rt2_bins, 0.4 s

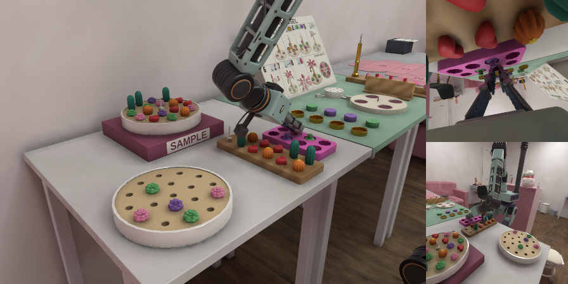R 478 50 44, 0 -81 -58, 100 0 0, 11. Camera 3 754 377, 68 -60 -41, -67 -74 -2

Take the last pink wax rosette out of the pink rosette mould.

0 124 139 152 148 129 128 239
